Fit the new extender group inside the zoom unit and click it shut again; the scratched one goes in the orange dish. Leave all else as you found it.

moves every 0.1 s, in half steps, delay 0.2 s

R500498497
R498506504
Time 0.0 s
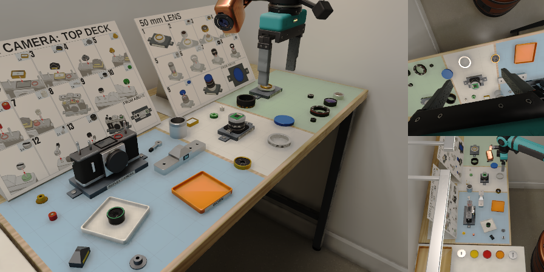C530 R541558415500600500437500422110

R495518514
R493536530
R490554546
R489562551
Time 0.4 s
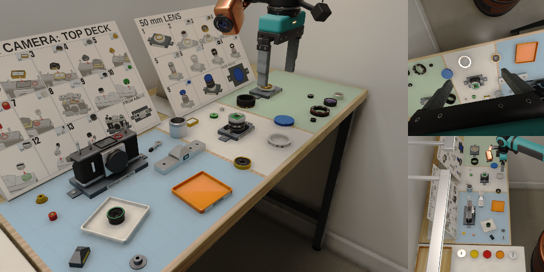C530 R540562418500600500437500422110

R488560550
R491544537
R494528522
R497512510
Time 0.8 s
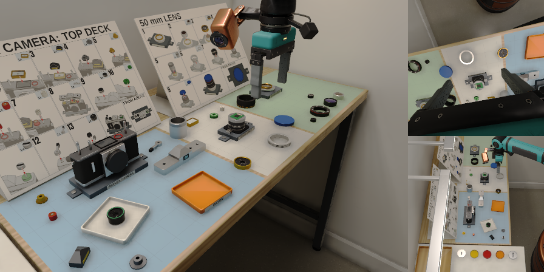C530 R539571425500600499437500422110

hold
hold
R502498499500502500500
hold
hold
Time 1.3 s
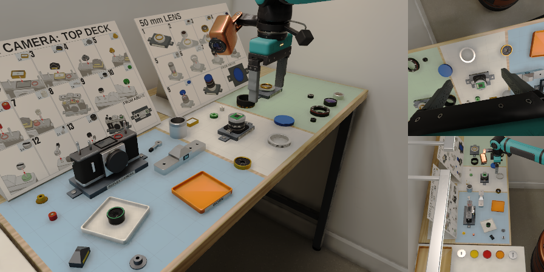C530 R538573427500600500437500422110

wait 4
R499494496
R501494494
hold
hold
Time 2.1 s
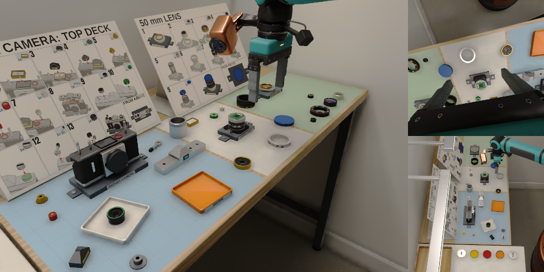C530 R538573427500600500436500423110

R500496497
hold
hold
R491508505500500500460
R480520513500500500460
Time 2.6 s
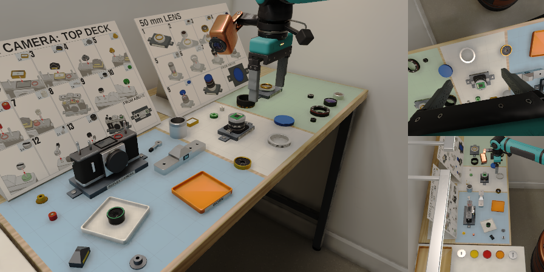C530 R538573427500600500436500423110

R464538525500500500465
R451550535
R441560541
R437564543
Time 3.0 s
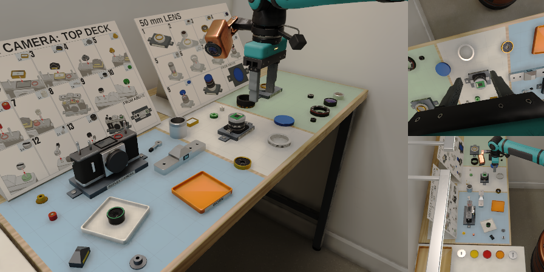C530 R534578431500600499436500423063

R441562541
R451554535
R467546523
R485542509
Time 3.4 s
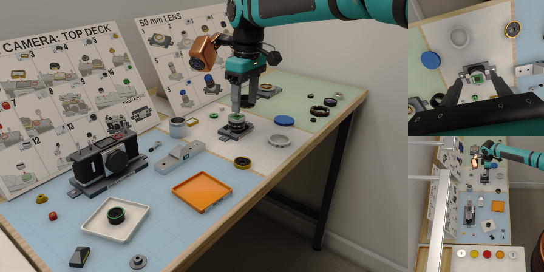C530 R524589439500600499436500423063

R496534501
R499526498
hold
R500506497
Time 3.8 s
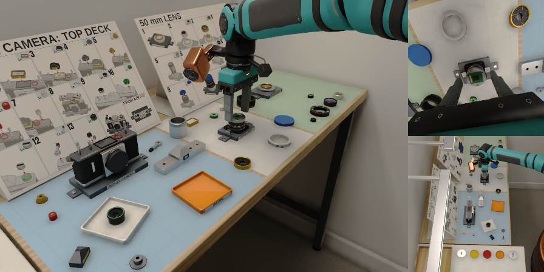C530 R522595440500600499436500423063

hold
hold
hold
R502498499500502500460
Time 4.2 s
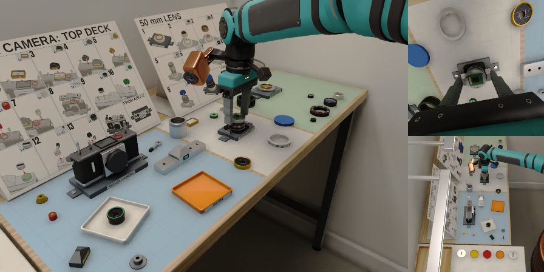C530 R522596440500600500436500423063

R500496497500502500460
R500496497500500500460
R500496497501500502490
R500496497503500500490
R500496497500500500490
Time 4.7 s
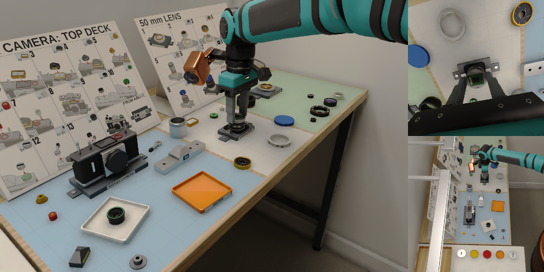C530 R523596440500600500436500423044

R500498497500500500500
hold
hold
hold
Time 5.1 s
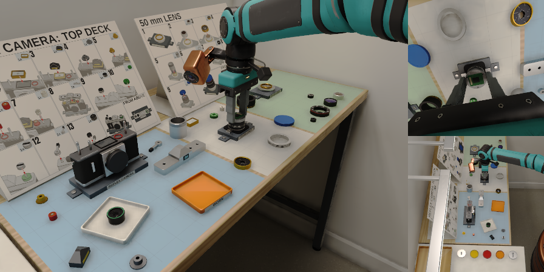C530 R523596440500600500436500423044

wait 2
R500492497
R500484497
R500466497
R500452500
R500458513
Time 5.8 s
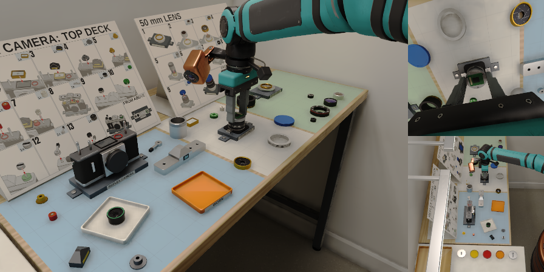C530 R523594440500600500436500423044

R500472530
R500490556
R499496574
R499496587
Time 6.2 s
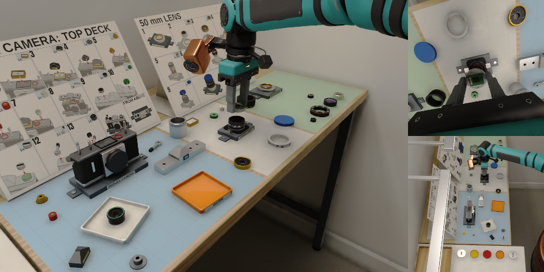C530 R523589444500600500436500423044

R497500588
R499514577
R501528560
R500538536
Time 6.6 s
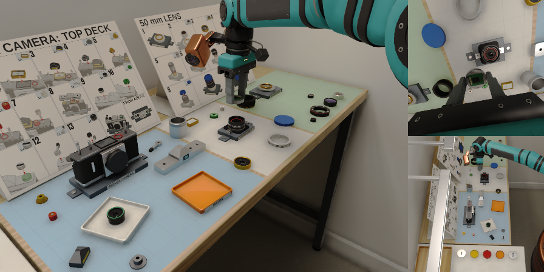C530 R523590458500600499436499423044

R501540517
R500530503
R500522497
R500510497
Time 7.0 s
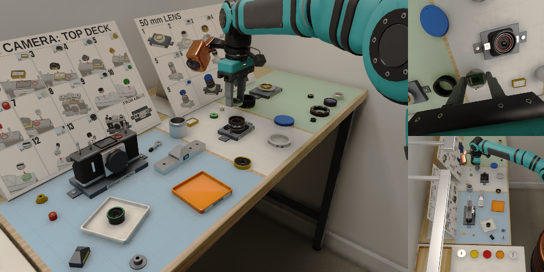C530 R523597463500600500436500423044

R500504497
hold
hold
hold
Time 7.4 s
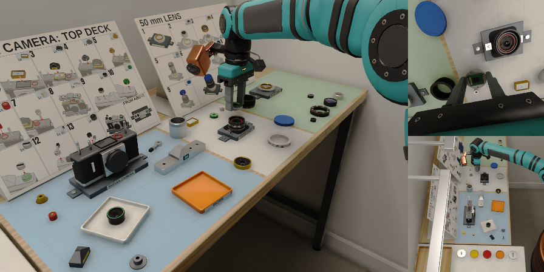C530 R523598463500600500436500423044

R500504497
R500514497
R500526497
R499532498
R499526498
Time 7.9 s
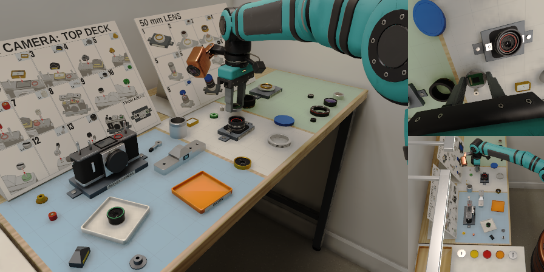C530 R523600463500600500436500423044

R499518498
R500508497
R502502496500500500513
hold
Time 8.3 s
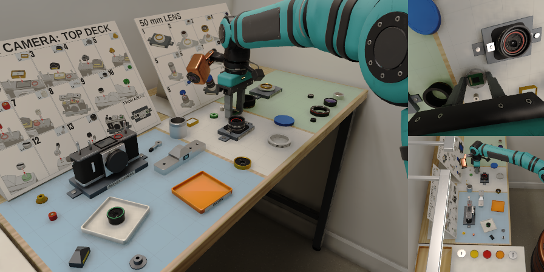C530 R523604463500600500436500423044

hold
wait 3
R500484500
R500472497502500499503
R501454484
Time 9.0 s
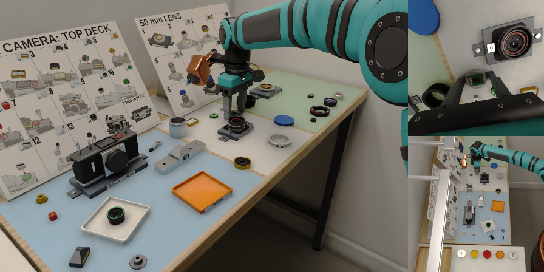C530 R523605463500600500436500423057

R500446464
R502442440
R502448420
R503464409
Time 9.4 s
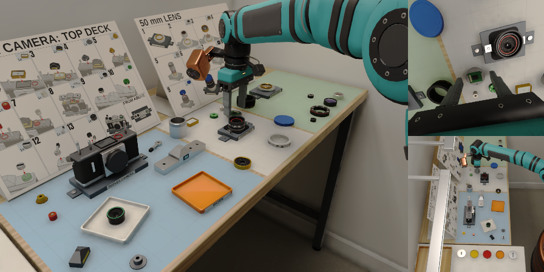C530 R523598460500600500436500423060

R502480405
R502492418
R500498434
R501502459
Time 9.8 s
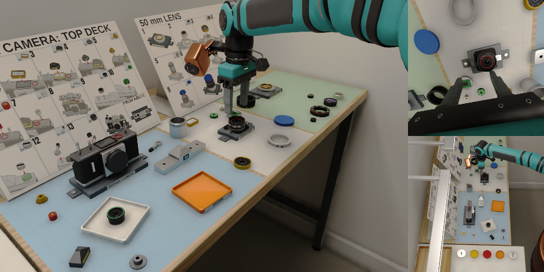C530 R523593446500600500436501423060

R501508479
hold
R500504497
hold
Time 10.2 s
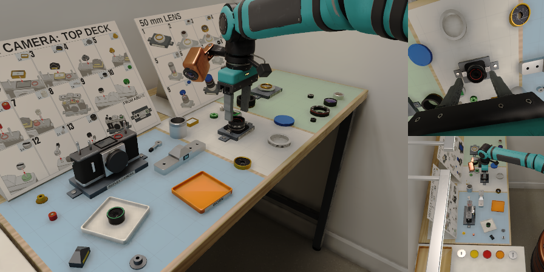C530 R523594440500600500436500423060

hold
hold
R500508497
R500518497
R500522497
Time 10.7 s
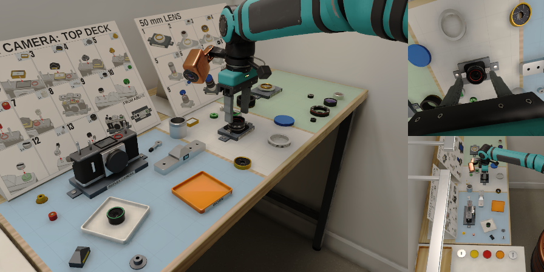C530 R522595440500600500436500423060

R500518497
R502510499
hold
hold
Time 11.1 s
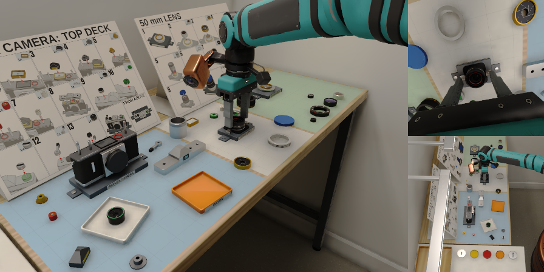C530 R523598440500600500436500423060

hold
R500496497500500500460
R499496498500500500460
R499496498500500500460
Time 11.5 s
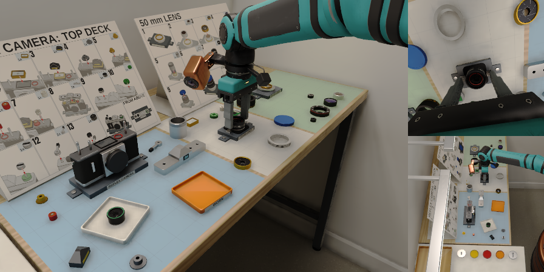C530 R523599440500600500436500423057

R499498498500500500490
R500498497501500502490
R500498497501500502490
hold
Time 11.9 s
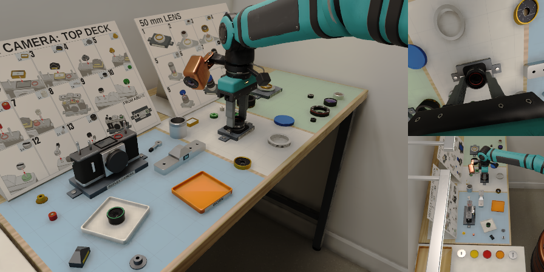C530 R523599440500600500436500423043

R500498497500500500500
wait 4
R500490497
R500482497
R500466497
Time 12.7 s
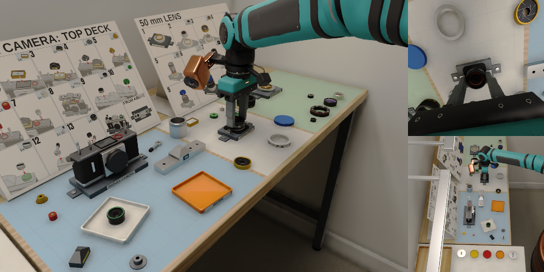C530 R523599440500600500436500423043

R497456500
R488460507
R472476516
R450490533
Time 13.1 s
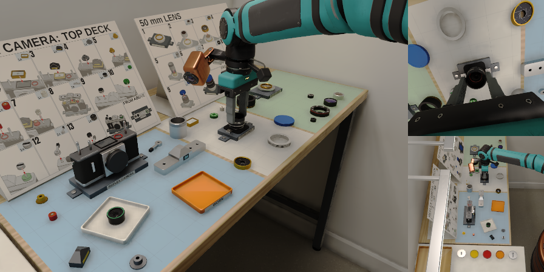C530 R522594440500600500436500423043

R435500543
R433512541
R444530533
R467540520
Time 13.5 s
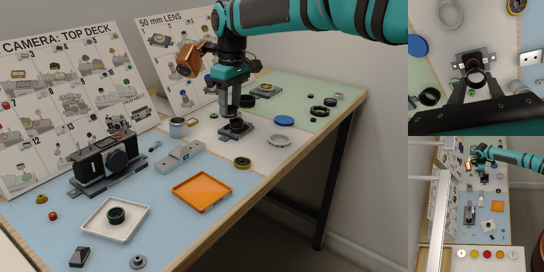C530 R515592446500600500436500423043

R485540509
R494532502
R499522498
hold
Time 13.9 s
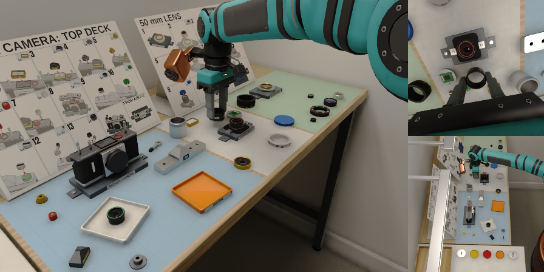C530 R509599450500600500436500423043

hold
hold
hold
R500500497
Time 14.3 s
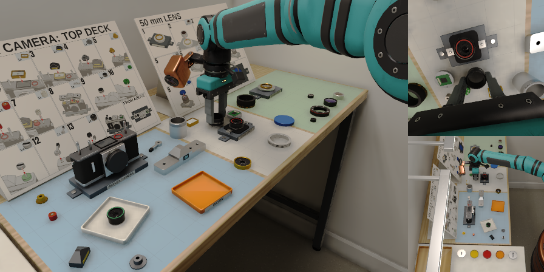C530 R509601450500600500436500423043

R500504497
R500506497
R500504497500500500513
hold
hold
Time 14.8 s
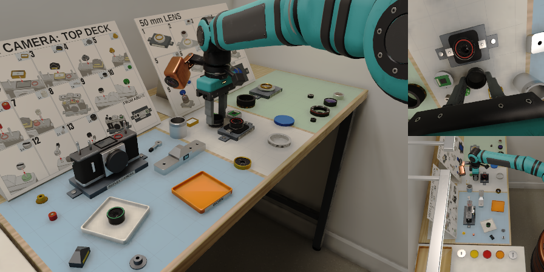C530 R509603450500600500436500423055

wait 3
R500482497
R502468496
R514450489
R529446478
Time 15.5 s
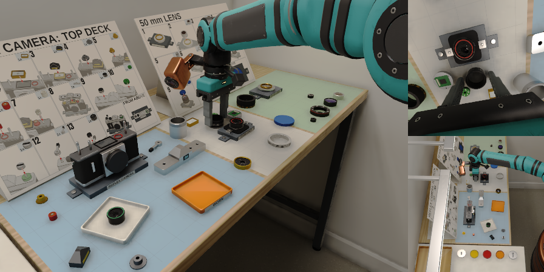C530 R509601449500600500436500423056

R550458464
R565476453
R567490453
R555496460
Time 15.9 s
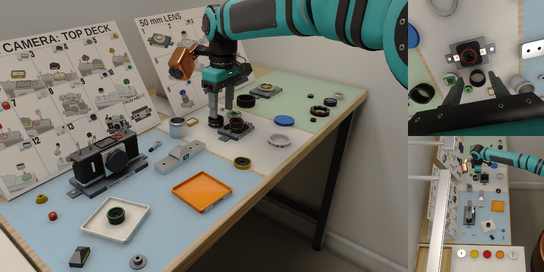C530 R515594445500600500436500423056

R535502473
R517508487
hold
hold
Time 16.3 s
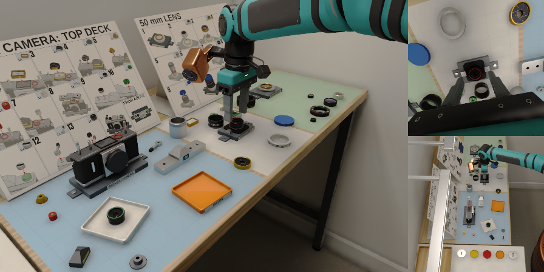C530 R522595440500600500436500423056

hold
R500498497
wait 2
R500506497
R500514497
R500520497
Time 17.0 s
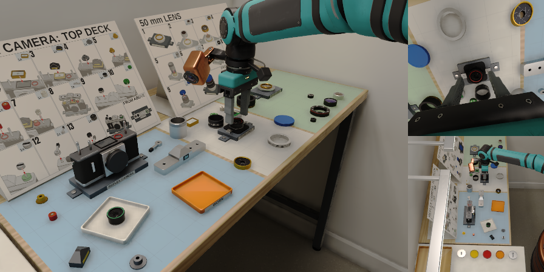C530 R523596440500600500436500423056

R500516497
R500508497
R500502497
hold
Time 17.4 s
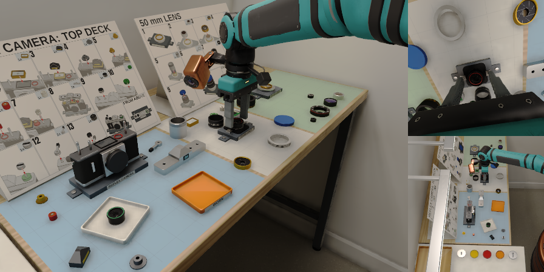C530 R523599440500600500436500423056

R499498498500500500460
R500498500500500500460
R500496500500500500460
R502496499500500500490
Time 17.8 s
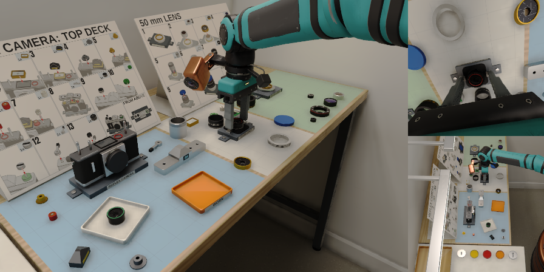C530 R522599440500600500436500423039

R500496497500500500490
R500496497500500500490
hold
R500498497
hold
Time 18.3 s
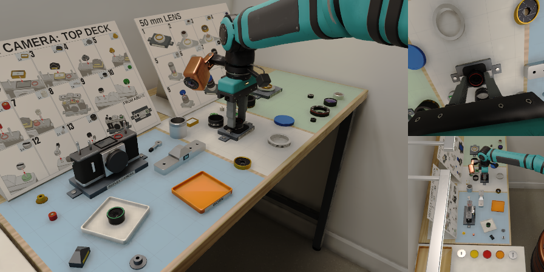C530 R523599440500600500436500423036

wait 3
R500492497
R500484497
R500470497
R502460496
R509466483
